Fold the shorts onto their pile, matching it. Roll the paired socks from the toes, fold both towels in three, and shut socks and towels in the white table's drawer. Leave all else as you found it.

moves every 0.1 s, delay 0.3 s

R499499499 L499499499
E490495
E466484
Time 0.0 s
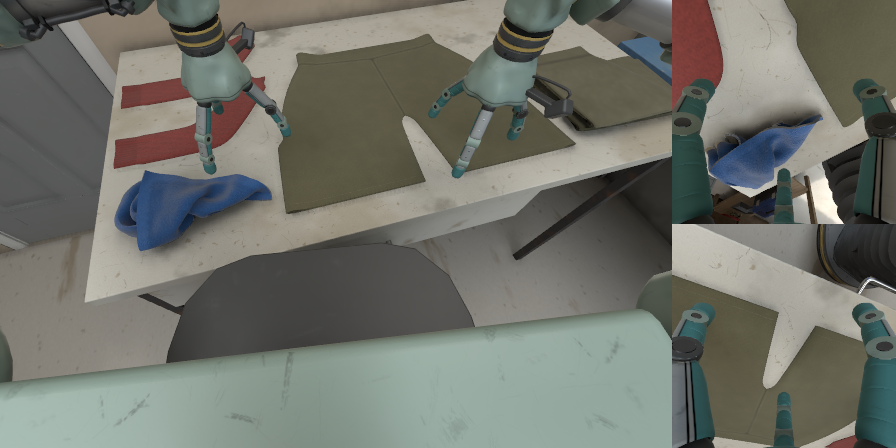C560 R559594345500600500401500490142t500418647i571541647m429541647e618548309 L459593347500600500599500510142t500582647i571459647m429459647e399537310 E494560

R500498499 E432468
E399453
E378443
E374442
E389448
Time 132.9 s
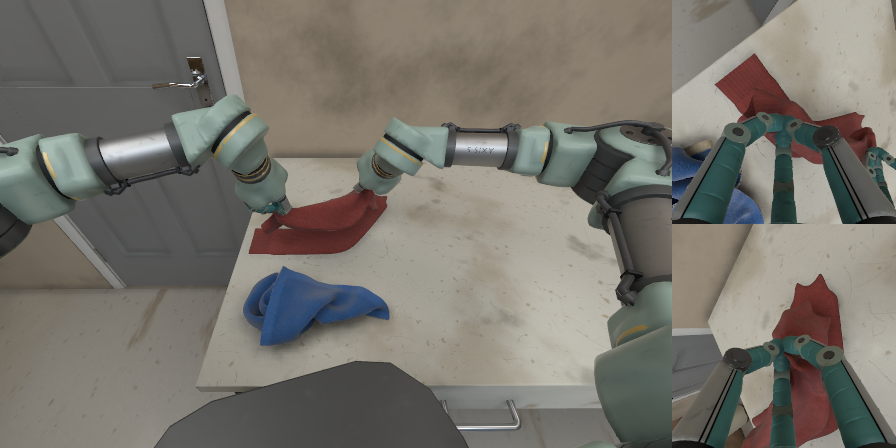C542 R521600397487573567515568428000t500494647i508501647m493501647e593551330 L471596371504589546507454588000t500504648i506497646m494496648e410546305 E485542

R501504505 L503497505
R500505501
R499507499 L501498500
R499508498 L501499498
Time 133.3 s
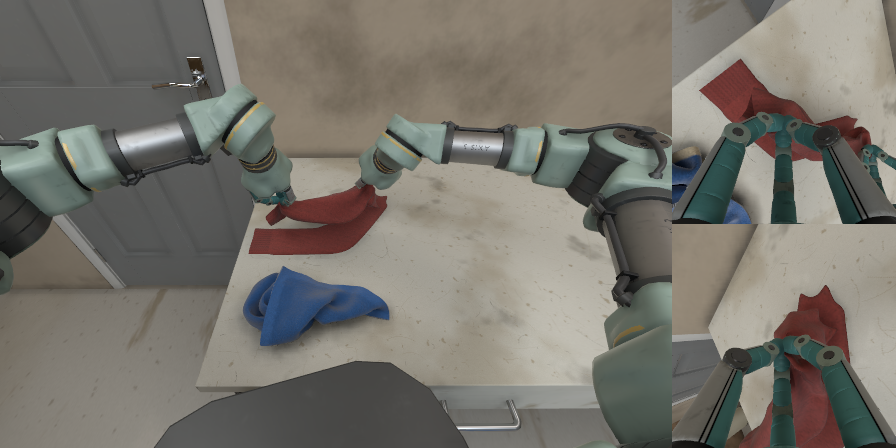C542 R522601401487573567514568428000t500494647i508501647m493501647e593552330 L472595375504589546507454588000t500504648i506497646m494496648e414546306 E485542

R499509498 L501499498
R499508498 L501499497
R498507497 L500499496
R497506495 L499499494
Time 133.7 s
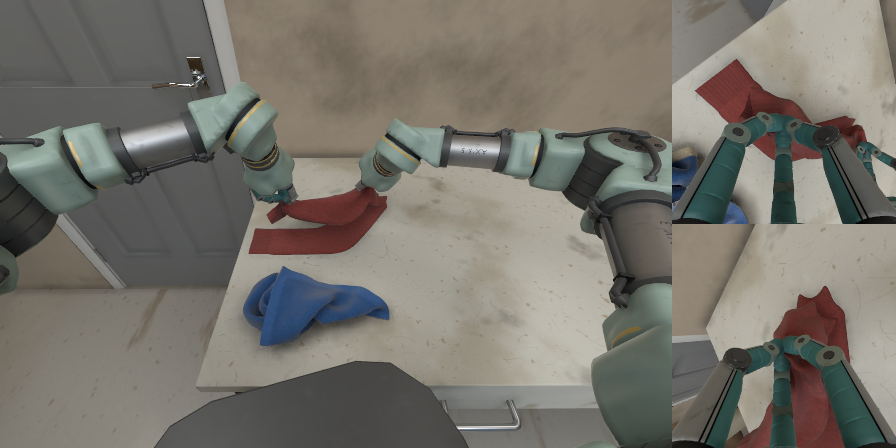C542 R522603402487573567515568428000t500494647i508501647m493501647e593554331 L473595376504588546507453588000t500504648i506497646m494496648e414546306 E485542

R495505492 L496499492
R494504490 L495500489
R492503488 L493500486
R491503486 L493501484
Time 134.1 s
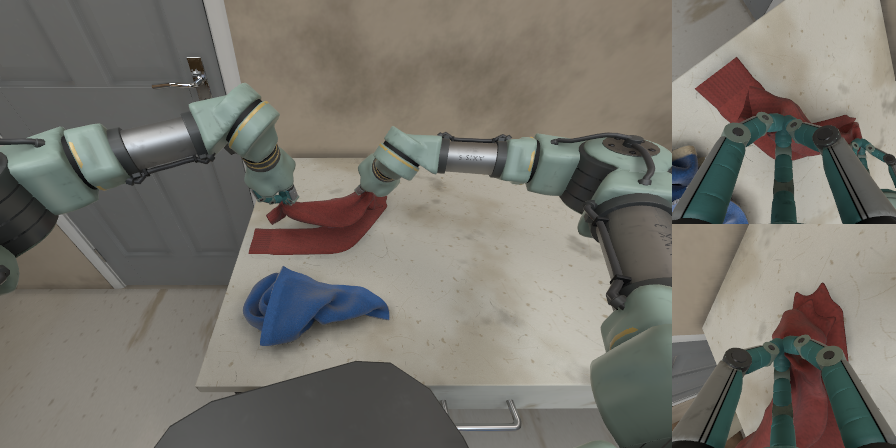C542 R522606401487573567514568428000t500494647i508501647m493501647e592555331 L473595375504588546507453588000t500504648i506497646m494496648e413546306 E485542

R490503485 L492502483
R490503485e493498503 L492502483
R490503485e491499504 L491503484
R491503486 L491503485
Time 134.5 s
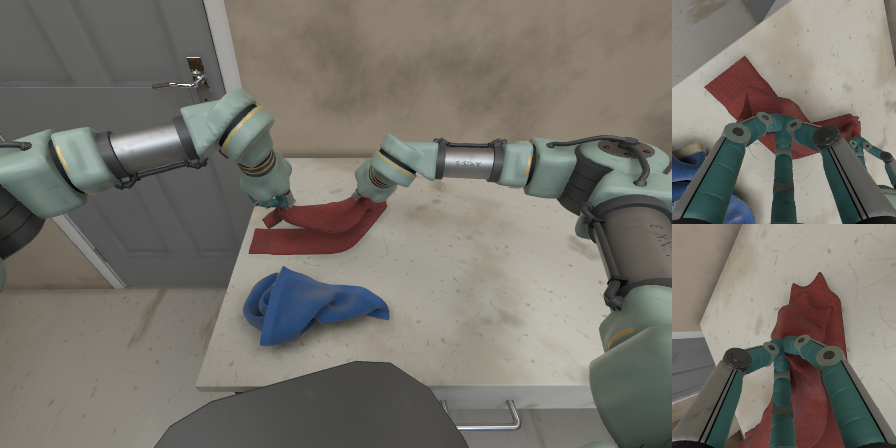C542 R519608398487573567514568428000t500494647i508501647m493501647e592556331 L471596371504588547507453588000t500504648i506497646m494496648e410546304 E485542

R492502488 L492503487
R494503490 L493504488
R495503492 L494507491
R496503494 L494509493
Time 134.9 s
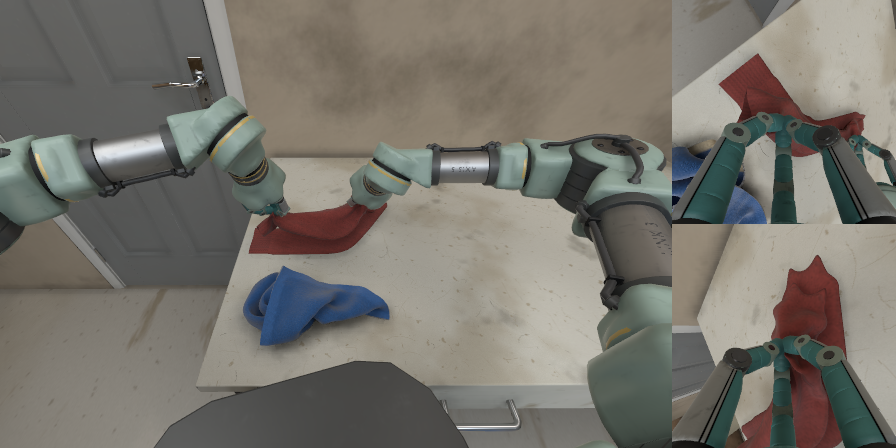C542 R517609394487573567515568428000t500494647i508501647m493501647e590556332 L469597367504588547507453588000t500504648i506497646m494496648e406547302 E485542

R497503495 L494514495
R497503496 L495517496
R497503496 L495520497
R498503497 L495521497
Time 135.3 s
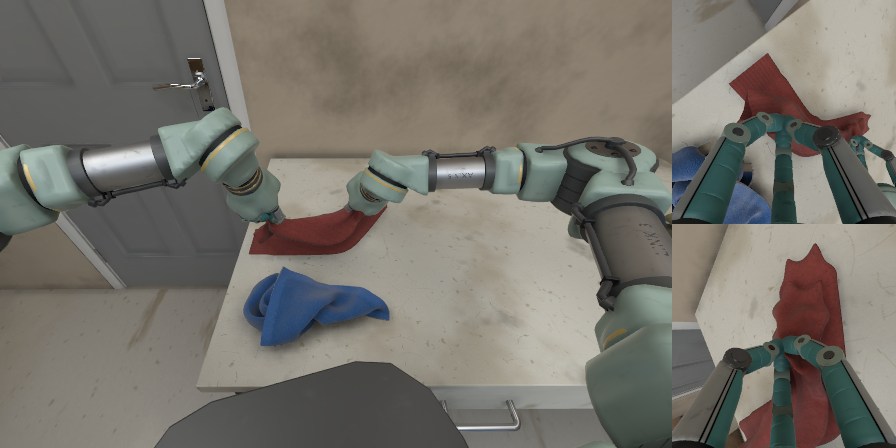C542 R515611392487573567515568428000t500494647i508501647m493501647e589556332 L467600364504588547507453588000t500504648i506497646m494496648e403549302 E485542

R498503497 L496521497
R499503498 L497519497
R499503499 L499516499
R500503500 L500513500
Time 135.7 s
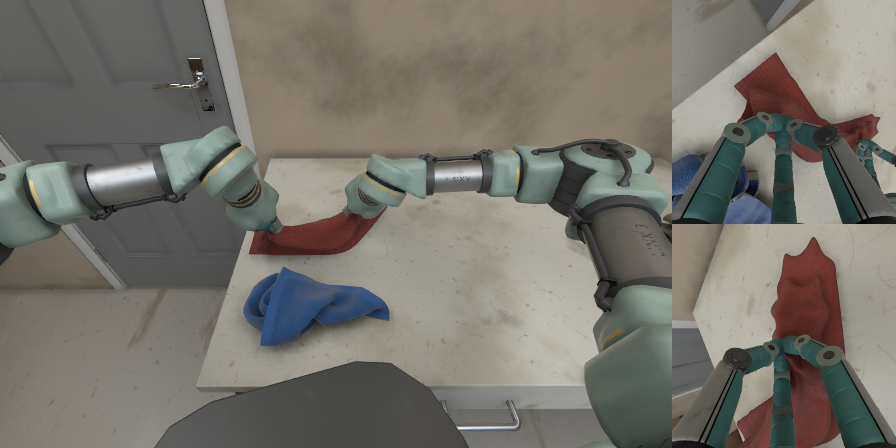C542 R515613391487573567514568428000t500494647i508501647m493501647e589557332 L466606364504588546507453588000t500504648i506497646m494496648e402553301 E485542

R502503501 L501511502
R503504503 L502510504
R504504504 L503510505
R504505505 L503509507
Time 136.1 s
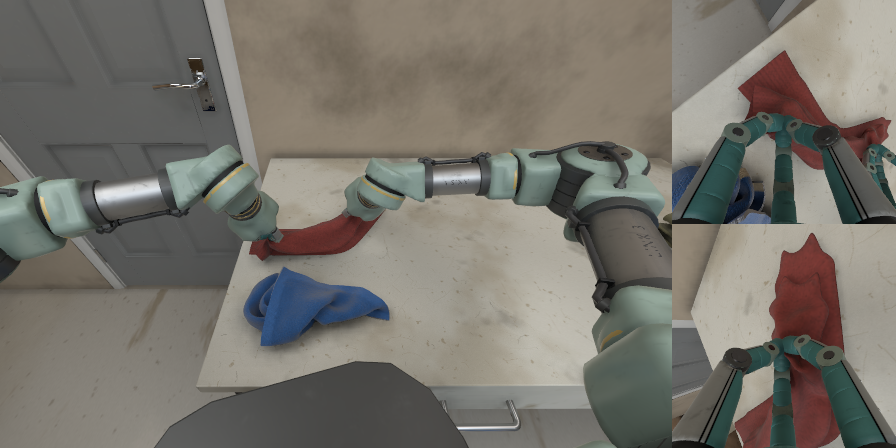C542 R514614391487573567515568428000t500494647i508501647m493501647e589558332 L465611364504588546507453588000t500504648i506497646m494496648e402556301 E485542

R504505505 L503508508
R505505505 L503507508
R505504505 L503506507
R504503504 L503506506
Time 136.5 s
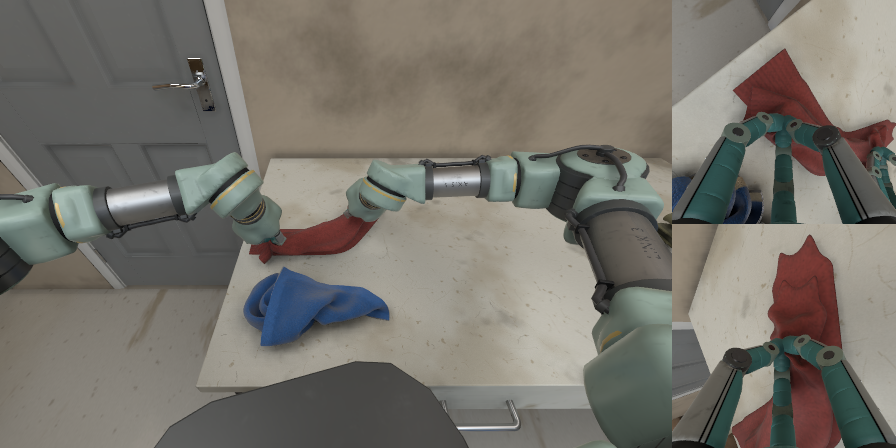C542 R516616392487573567514568428000t500494647i508501647m493501647e589560332 L466615366504588546507453588000t500504648i506497646m494496648e404559302 E485542

R503503503 L503505504
R502504502 L502505503
R501504501 L501504501
R500503500 L500504500
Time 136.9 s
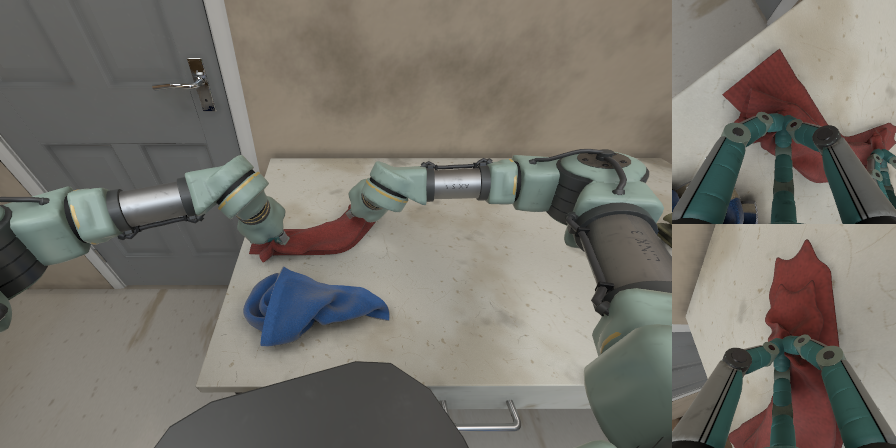C542 R517618394487573567515568428000t500494647i508501647m493501647e590561332 L467617368504589546507453588000t500504648i506497646m494496648e406561303 E485542

R500502499 L500503500
R500502499 L499502499
L499501499
hold
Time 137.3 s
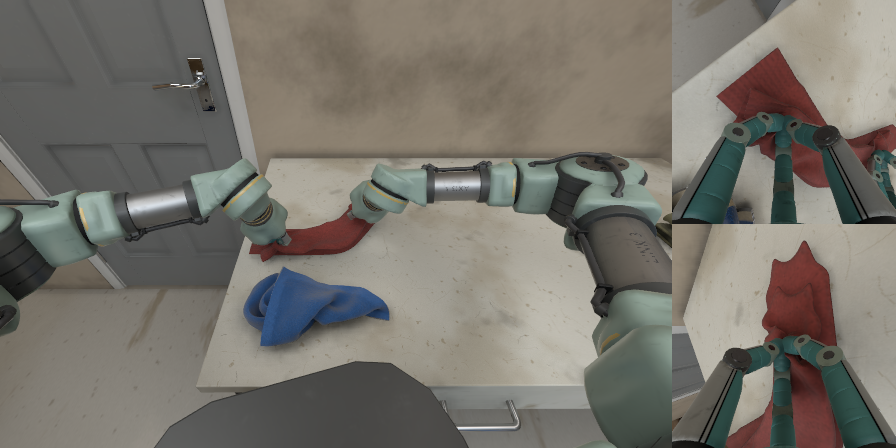C542 R518619395487573567514568428000t500494647i508501647m494501647e590562332 L468619369504588546507453588000t500504648i506497646m494496648e406562303 E485542

hold
hold
hold
hold
